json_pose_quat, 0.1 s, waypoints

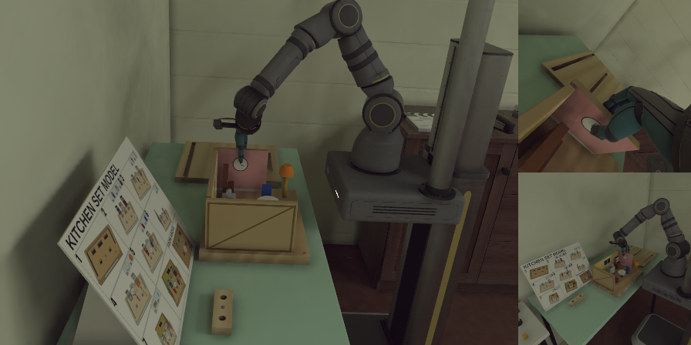R 430 -5 112, 1 -3 -100, 1 -100 3, 21, tips 12 23 105, 18 56 105, 3 56 105. Base. Camera 445 1235 621, -5 -91 -41, -100 3 6
{"arm": {"position": [0.430, -0.005, 0.112], "rotation": [0.013, 1.000, 0.004, 0.003], "gripper": 0.021, "thumb": [0.012, 0.023, 0.105], "index": [0.018, 0.056, 0.105], "middle": [0.003, 0.056, 0.105]}, "base": [0.000, 0.000, 0.000]}

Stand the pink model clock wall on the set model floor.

{"arm": {"position": [0.402, -0.005, 0.185], "gripper": 0.048, "thumb": [0.012, 0.007, 0.105], "index": [0.018, 0.071, 0.105], "middle": [0.003, 0.072, 0.105]}}
